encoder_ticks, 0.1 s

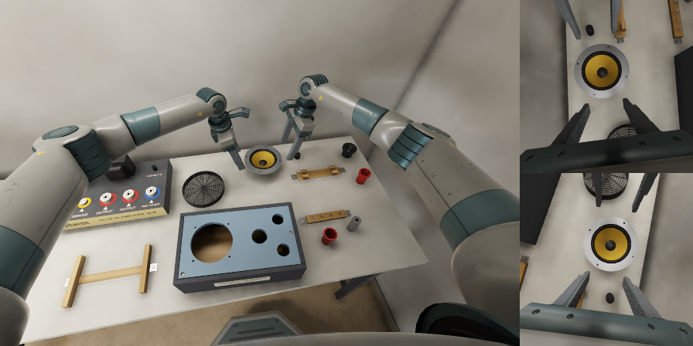R joints 65 26 -67 63 -103 84 -66, 731 -181 91, -3 24 -97, 99 14 0, 78. L joints 72 15 -86 69 -99 71 -29, 706 4 90, 3 -24 -97, -99 -14 0, 78. Torso joints 805. Base. Camera 133 -9 724, 61 -7 -79, -11 -99 0
2786,2343,1286,2768,881,2999,1300,78,2869,2221,1070,2837,918,2852,1715,78,805,0,0,2048

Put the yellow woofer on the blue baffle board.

2771,2328,1280,2746,872,2976,1291,78,2852,2201,1065,2800,911,2835,1698,78,805,0,0,2048
